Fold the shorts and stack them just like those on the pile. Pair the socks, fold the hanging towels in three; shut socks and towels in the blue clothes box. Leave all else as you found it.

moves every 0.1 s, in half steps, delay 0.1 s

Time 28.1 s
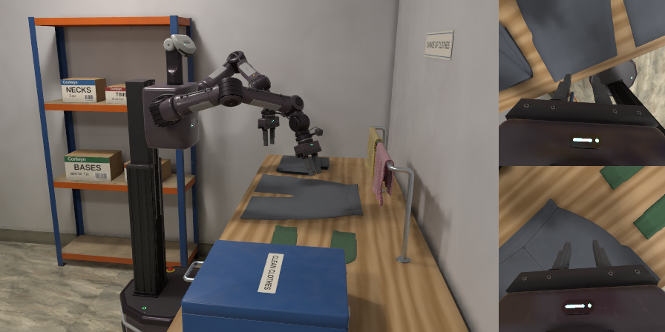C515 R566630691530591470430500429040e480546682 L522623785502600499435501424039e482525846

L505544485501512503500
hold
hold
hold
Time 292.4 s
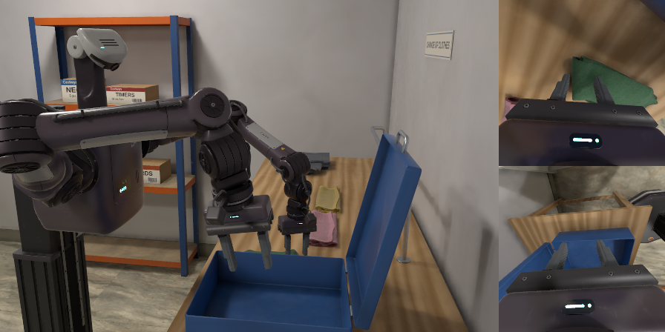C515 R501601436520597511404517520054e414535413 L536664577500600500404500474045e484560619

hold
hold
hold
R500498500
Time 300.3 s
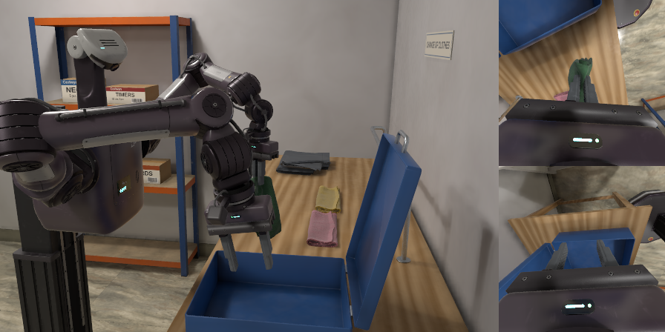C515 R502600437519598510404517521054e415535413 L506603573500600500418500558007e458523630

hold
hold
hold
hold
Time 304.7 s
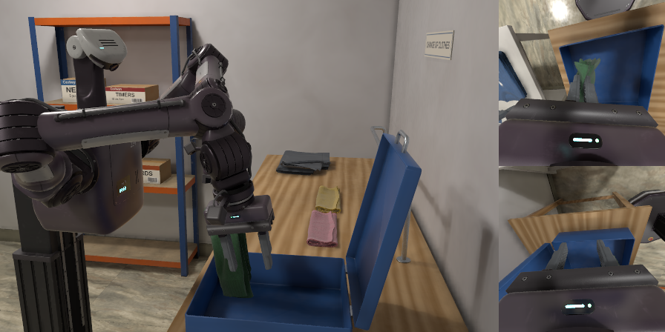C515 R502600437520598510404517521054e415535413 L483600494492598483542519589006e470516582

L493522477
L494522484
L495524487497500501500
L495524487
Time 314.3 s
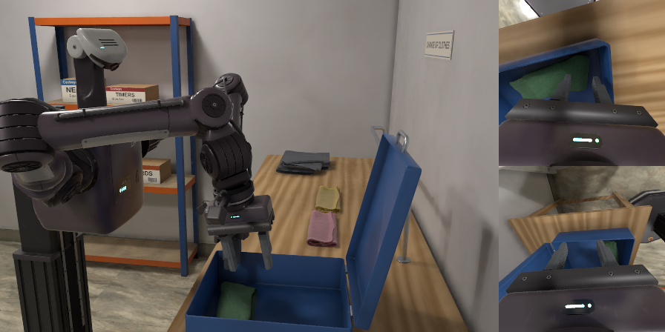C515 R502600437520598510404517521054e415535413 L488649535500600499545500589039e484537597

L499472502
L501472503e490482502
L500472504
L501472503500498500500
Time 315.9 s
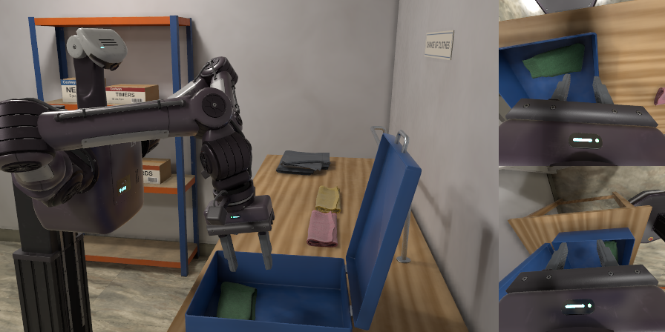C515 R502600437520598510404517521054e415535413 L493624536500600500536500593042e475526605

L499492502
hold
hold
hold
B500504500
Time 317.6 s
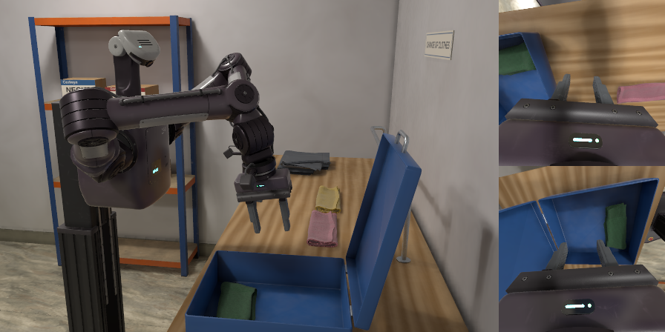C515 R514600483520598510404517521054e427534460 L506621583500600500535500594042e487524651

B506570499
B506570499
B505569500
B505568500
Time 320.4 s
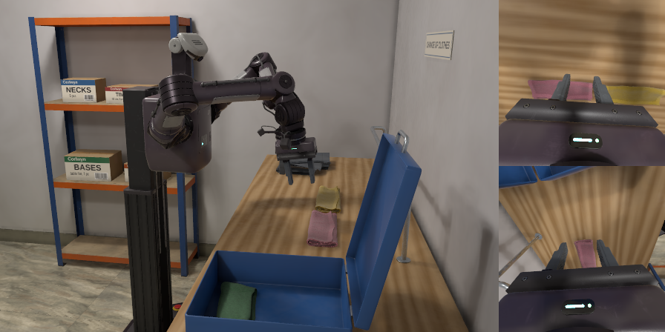C515 R539603573519598509406515529054e454534549 L532622671500600500518500598042e512526739

R506514519503516504500 L513504504498464499500
R508514520501516503500 L513504506500464500500
R508514520501516503500 L514506507500464500500
R509514518501516503500 L514506507500464500500e505506494
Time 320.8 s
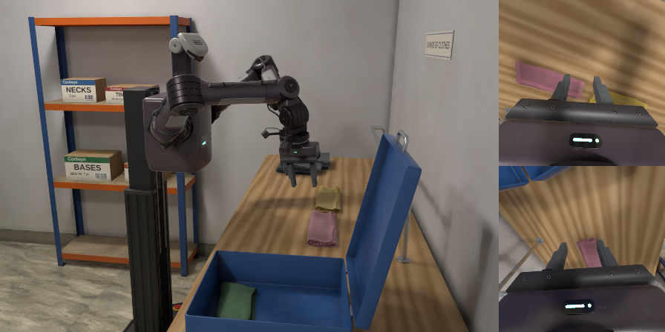C515 R541606577517598508410512541054e458535550 L536623672500600500490500600042e514528740

R509514518501516503500 L514504507500464500500
R509514518501516503500 L515504505500464500500
R509514518501516503497 L515504505500464500500
R508514520501516503500 L515504505500464500500
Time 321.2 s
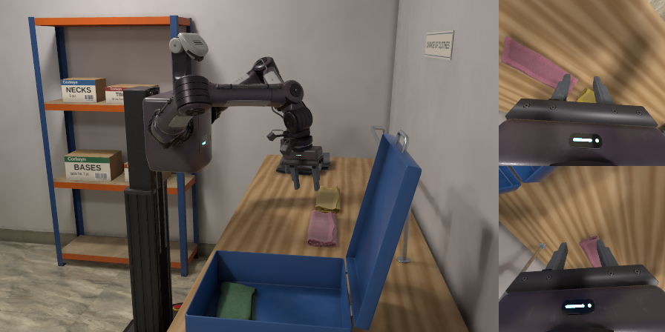C515 R544610580516599507415510552054e462535552 L539625673500600500463500593042e515530740

R508514520501516503500 L515504505500464500500
R508514520503516504500 L514506507500464500500
R509514518503516504500 L514506507500464500500
R509514518501516503500 L513504506501466498500
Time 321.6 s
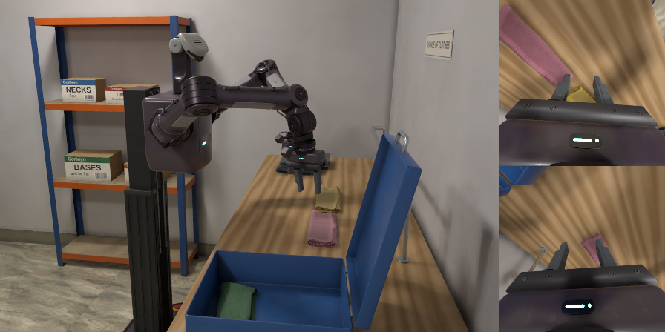C515 R546613584514599506422507562051e467536554 L543626673500600500439500579042e517533740

R509514518501514503500 L513504504501466498500
R507514517501516503500e523500516 L515504505500464500500e505508494
R508514520501516503500 L515504505500464500500e504506495
R508512520501516503500 L515504505498464499500
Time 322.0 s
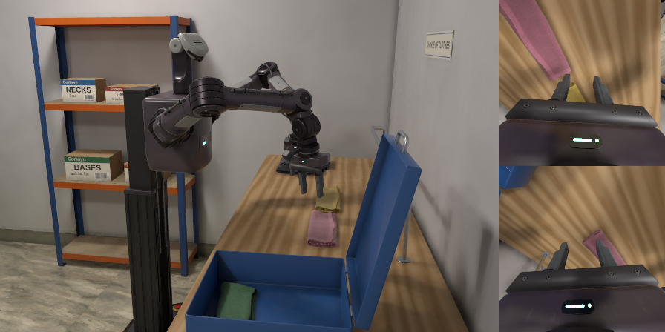C515 R549617588512599505430505571051e471536557 L547627674500600500420500560042e518535740

R508514520501516503497 L513506506500464500500
R509514518501516503500 L514506507500464500500
R509516518503516504497 L513504504500466500500
R506516516501516503500 L514508503500464500500
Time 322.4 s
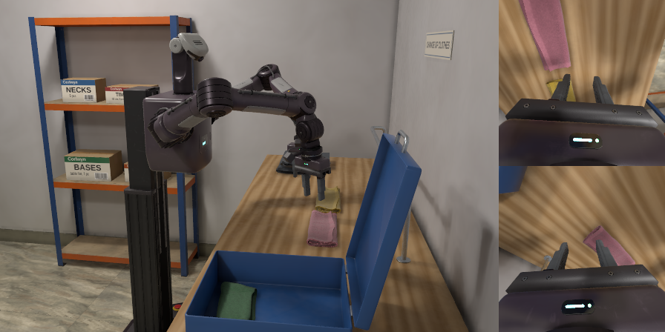C515 R551620592510599505439502579051e476538559 L550629675500600500406500535042e519537740

R506516516499516502500 L513512500500464500500
R506516516499516502500 L513512500500464500500
R506518516501518503500 L513512500500464500500
R504518515501518503500 L514512498498464499500e508512488
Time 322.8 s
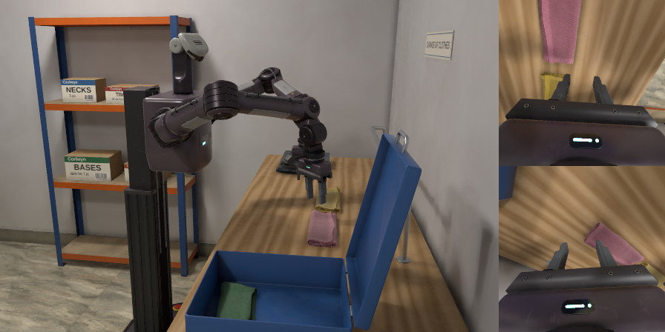C515 R553624595509600504450501586051e480540562 L554631675500600500400500508042e521541739

R504518515499516502500 L514512498498466499500e506508487
R505518518499516502500 L513512500501466498500e509514486
R505518518499518502500 L513514500500464500500e509516486
R506518516499518502500 L513514500500464500500e508518488
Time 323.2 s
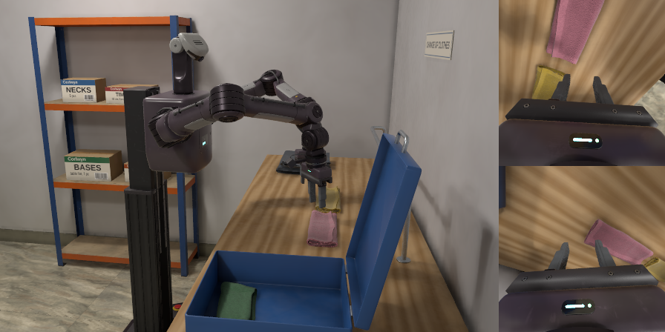C515 R555629598507600503462500592048e484542565 L558634675500600500402500481042e522543737

R506516516499516502500 L513512500500464500500
R504516515501516503500 L513510500500464500500
R504518515502518501500 L513512500500466500500e505506485
R504518515499518502500 L513512500500466500500e502498481
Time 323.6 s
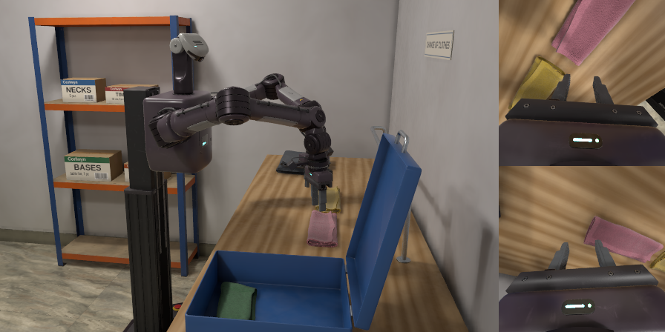C515 R556633602505600502474500597048e488545568 L561637674500600500411500455042e524547736

R504518515499516502497 L514512498500464500500e504504482
R506518516499516502500 L514512498501464498500
R506518516499518502500 L513512500501464498500
R506518516499518502500 L513512500498464499500
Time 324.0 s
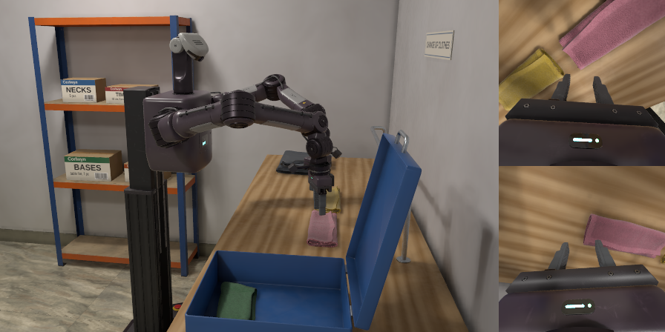C515 R558637605504600501487500599048e491547571 L565640674500600500426500432042e525547733

R503518517501516503500 L513512500498464499500
R505516518501516503500 L513512500500464500500
R504518515499518502500 L513512500500466500500
R506518514499518502500 L513512500500466500500
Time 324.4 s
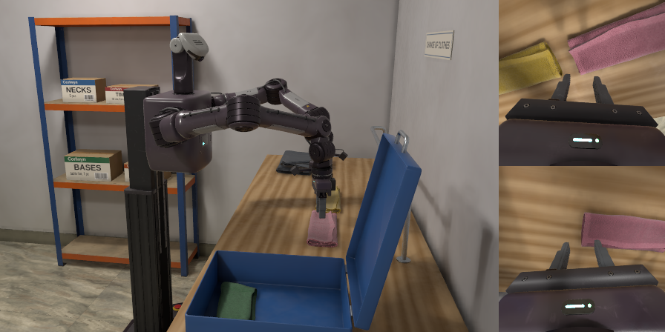C515 R559642609502600501500499600045e495551574 L568643674500600500448500415042e526551731

R504518515499518502500 L512512499500464500500
R503516517499516502500 L512514499500464500500
R504516515501516503500e515512525 L512512499500468500500
R502510510 L507506499500480500500
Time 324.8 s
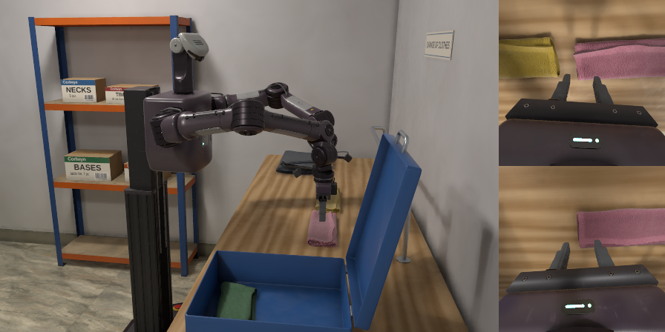C515 R561646612500600499514500599045e498554578 L572646673500600500473500404042e527555729

hold
hold
hold
hold
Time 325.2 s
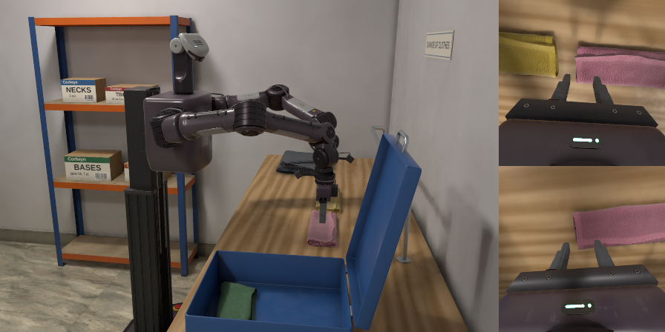C515 R561647613499600500518500598045e499554580 L573647673500600500482500402042e527557728

hold
hold
hold
L496498498
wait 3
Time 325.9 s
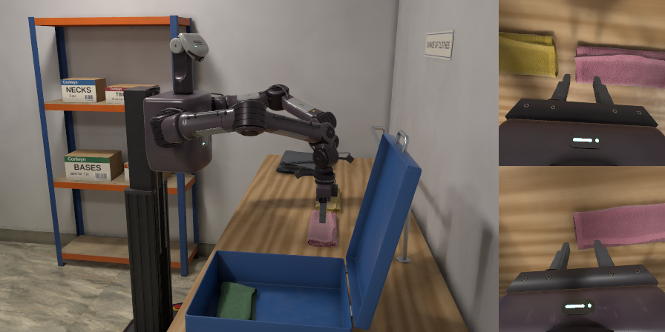C515 R561647613500600500518500598045e499554580 L573647673500600500481500402042e527557728

R498520499503502499500 L497522501496500498500e502508496
R500542500505502498500 L497542501494500499500
R501552498506500496500 L498550504493498501500
R501546498506500496500 L501548503
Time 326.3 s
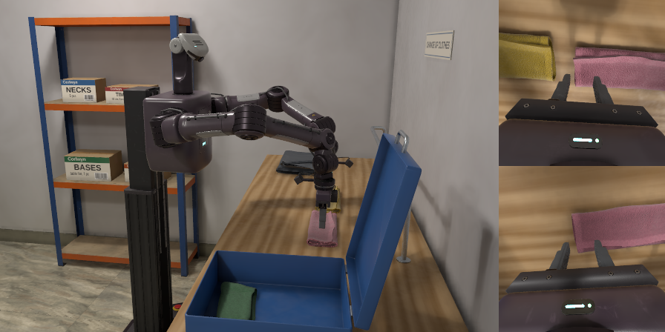C515 R562653613500600503519497598045e499557579 L573653673500600497481497402042e527558729

R498536499 L499536502496500500500
R497524501503500499500 L496522498
R497516501 L495518502
R496516500 L497518501498500499500
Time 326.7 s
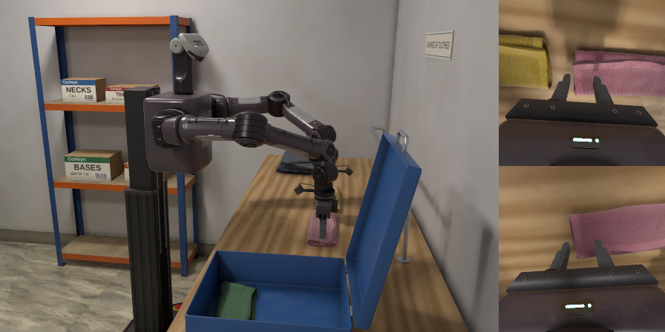C515 R562661613501600506519494598045e499563578 L573661673499600495482495402042e528563730

R497518501501500498500 L497518501497500501500
R499518502 L497516501
R498510499 L498508499
L498502499
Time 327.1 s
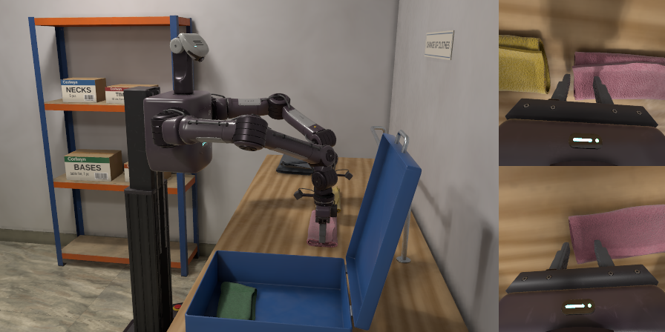C515 R562665613502600506519494598045e499565578 L573665673499600493482493402042e528566730

L497498501
hold
R497498501
R497502501502500501500 L497502501
R497506501 L497506501
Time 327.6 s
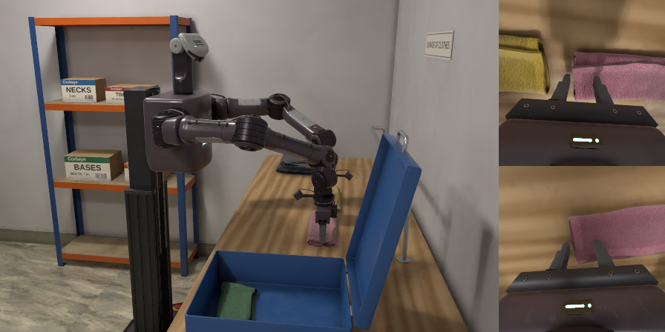C515 R562665613502600506519493598045e499565577 L573665673499600493482493402042e528566730

R497508501 L498508499
R497508501 L498506499
R497506501 L497504501
R497506501 L497506501
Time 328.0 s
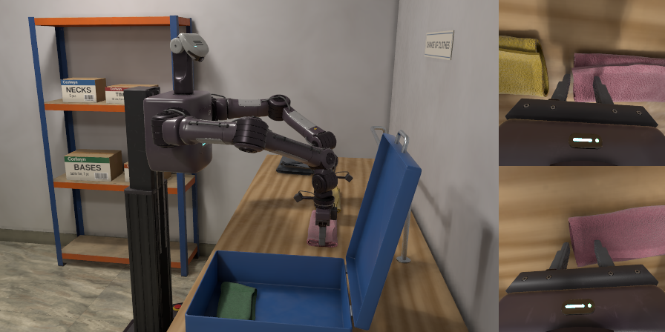C515 R562667613502600507519493598045e499567578 L573667673499600493482493402042e528567729

R497506501 L497506501
R497508501 L497506501
R497508501 L497506501
R497508501
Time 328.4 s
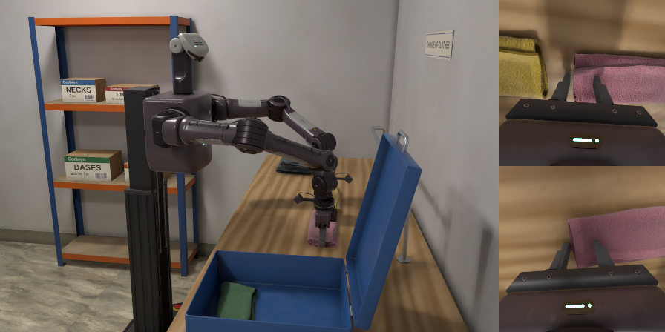C515 R562669613502600507519493598045e499567578 L573668673499600493482493402042e528568729

R497506501498500499497 L497504501
hold
L497506501500500500503
R497506501499500502496 L497506501500500500503
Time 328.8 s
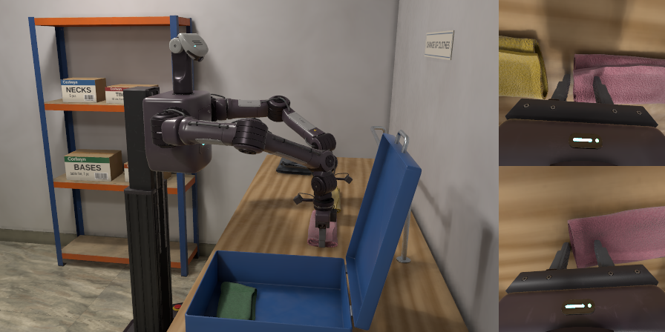C515 R562669613503600507518493598042e499568578 L573669673499600493482493402042e528569729

L497506501500500500503
R496506498499500502497 L497506501502500501496
R497506501 L496506498
R497506501498502499495 L495506496502500501488
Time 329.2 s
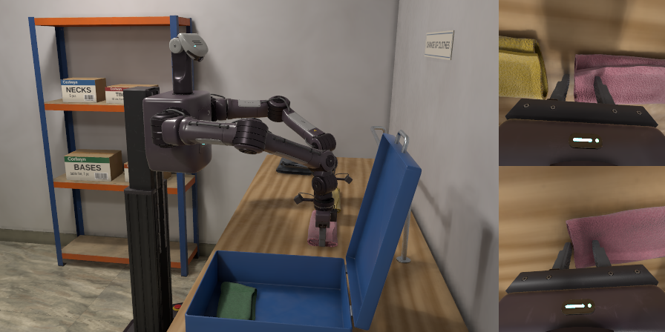C515 R562669614502600507518492598038e500568579 L573669673499600493482493402045e528569729

R496508503 L496506494
R497508501499500502494 L496506494500500500483
R498506504 L495506496
R497506501497500501494 L496508500503500499494
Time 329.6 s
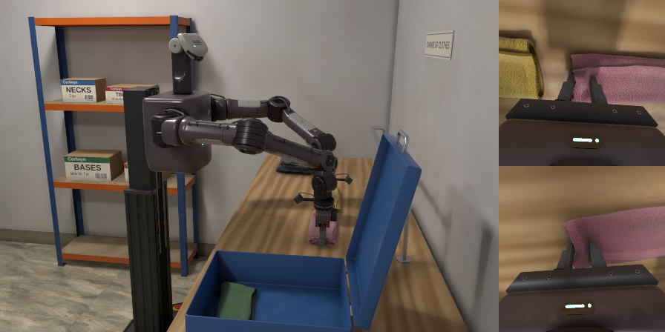C515 R563669615502600508519492598028e500568579 L573669671499600492482492402028e528569728

R496508503 L496508498
R497508501497500501494 L496508500504500502494
R496508503
R497508501497502501491 L496510500503500499491
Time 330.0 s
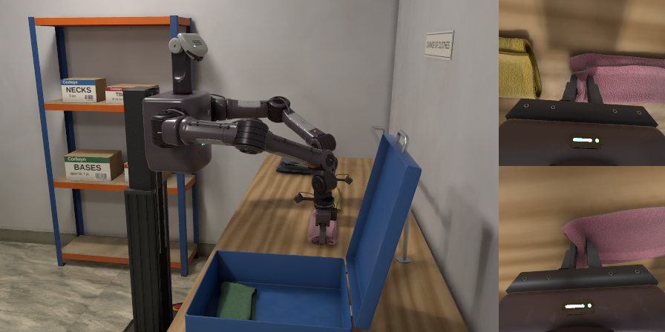C515 R563669616502600508518492598018e500568580 L573669670499600492482492402018e528569727

R496508503497502501491 L496510498503500499491
R496510498497500501494 L497508501502500501494
R498510499499500502494 L497508501502500501494
R496508498499500502495 L496510503502500501494
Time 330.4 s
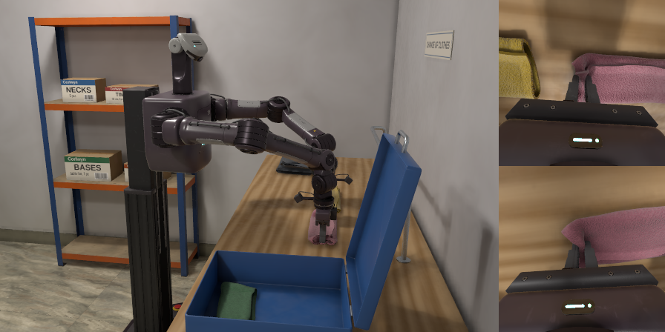C515 R563669617503600507519492598009e501568581 L573668669500600492482493402010e528569726

R496510498497500501495 L496510503502500501495
R496510498497500501495 L496508503502500501495
R496508498
hold
hold
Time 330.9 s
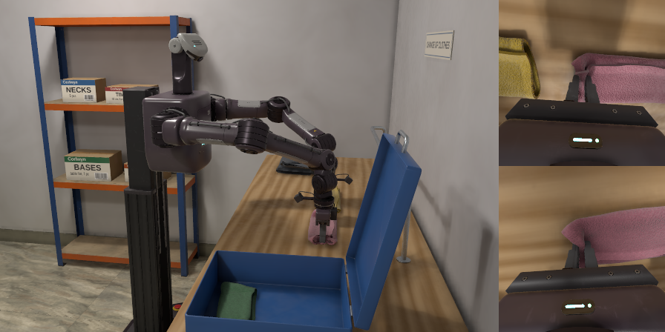C515 R563669617502600507519493598009e501569581 L573668669499600493482493402010e528569726

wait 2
R496500498 L496502503
R496492500499500502500 L495494502
R495484502 L496488500
R495478502 L496482500499500502500
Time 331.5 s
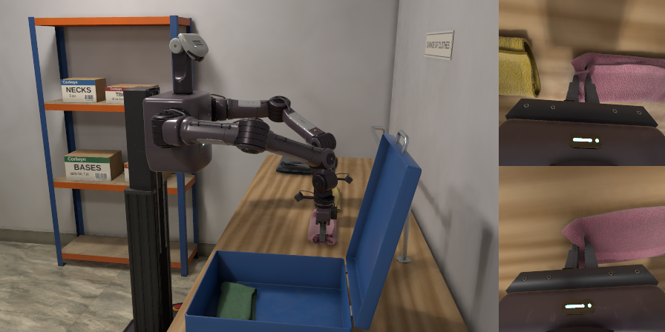C515 R563668617501600507519493598009e501568581 L572667669499600493482493402009e528569726

R493466501500500500500 L493470501
R492458503 L493458501498500499500
R492454503501500498500 L493454501
R492454503 L493456501498500499500
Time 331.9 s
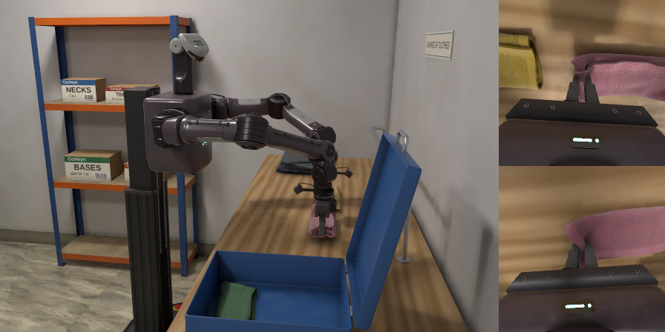C515 R562660617502600507519493598009e500565579 L572660669499600492482492402009e528566728

R495456502501500498500 L492454498
R494456504501500498500e495474497 L491454500499500497500e497474505
R490448502501500498500 L490448502e496470509
R486442502501500498500 L486442502499500497500e494470513
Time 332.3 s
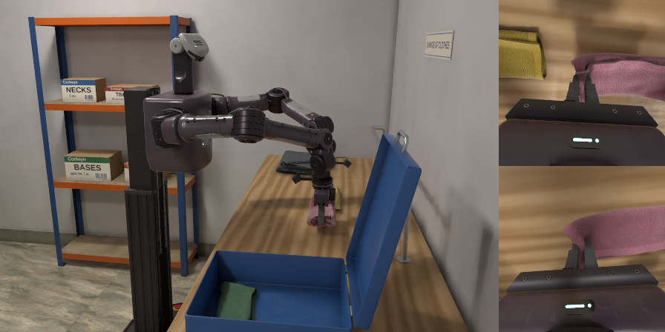C515 R561650618503600508519492598009e498559576 L570650669500600491482492402009e527560732

R485440504502500496500 L483440503497500496500
R485438504500500496500 L485440504
R485438504499500497500 L488440503498500499500e491470509
R486440502501500498500e487464496 L488440503499500497500e488458507
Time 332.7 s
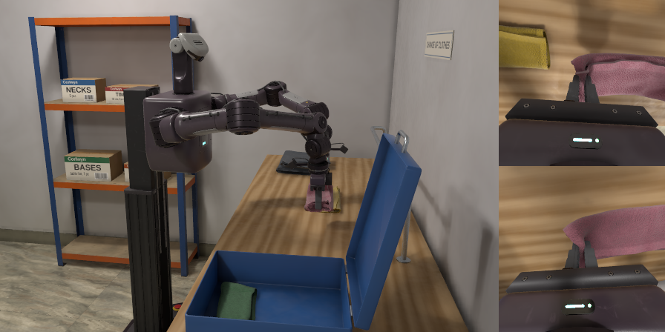C515 R558637619506599508518491598009e494553572 L568637669502599490482491402009e526554736

R486440502502500496500e485456499 L486440502497500496500e487458509
R488444503e485464499 L486444502e486462506
R490466502 L489466504e491476500
L496488500500500500500
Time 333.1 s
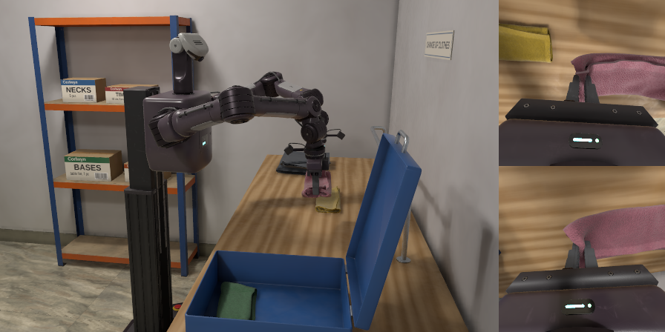C515 R556625619508599509518490598009e490544571 L565625670504599489481490402009e522544739

hold
hold
R497498501
R495496502499500497500 L496498503
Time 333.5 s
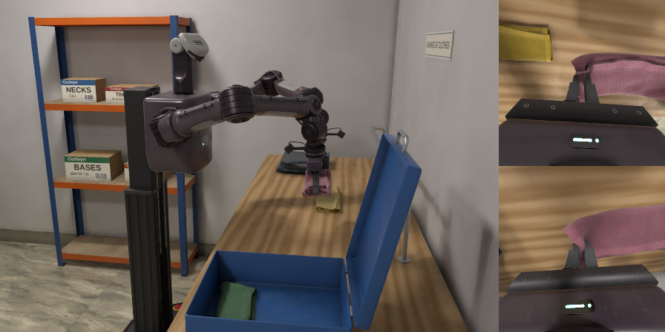C515 R556625619508599509518490598009e490543571 L565625669504599489481490402009e522543739

hold
L496498503
hold
hold
